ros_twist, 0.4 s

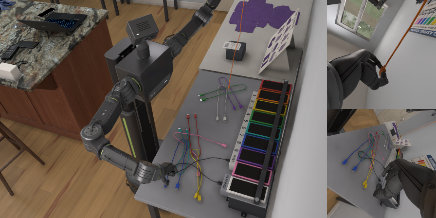R 478 -419 197, 34 7 -94, -21 98 0, 15, tips 14 20 90, 14 59 92, 5 36 63, -8 34 55, -18 33 50. L 398 430 670, 95 -9 29, 9 100 0, 5, tips 15 -27 91, 16 -51 91, 6 -38 53, -8 -37 47, -19 -35 43. Base. Camera 984 -962 1370, -47 52 -71, 81 57 -11

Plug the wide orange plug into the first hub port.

right_twist: {linear: {x: 0.000, y: 0.000, z: 0.000}, angular: {x: 0.00, y: 0.00, z: 0.00}}
right_gripper: {position: 0.015}
right_thumb: {thumb_x: 0.000, thumb_y: 0.000, thumb_z: 0.000}
right_index: {index_x: 0.000, index_y: 0.000, index_z: 0.000}
right_middle: {middle_x: 0.000, middle_y: 0.000, middle_z: 0.000}
right_ring: {ring_x: 0.000, ring_y: 0.000, ring_z: 0.000}
right_little: {little_x: 0.000, little_y: 0.000, little_z: 0.000}
left_twist: {linear: {x: -0.010, y: 0.073, z: -0.010}, angular: {x: 0.00, y: -0.01, z: 0.01}}
left_gripper: {position: 0.000}
left_thumb: {thumb_x: -0.002, thumb_y: 0.009, thumb_z: 0.008}
left_index: {index_x: -0.003, index_y: -0.006, index_z: 0.010}
left_middle: {middle_x: 0.000, middle_y: 0.000, middle_z: 0.000}
left_ring: {ring_x: 0.000, ring_y: 0.000, ring_z: 0.000}
left_little: {little_x: 0.000, little_y: 0.000, little_z: 0.000}
cmd_vel: {linear: {x: 0.000, y: 0.000}, angular: {z: 0.000}}
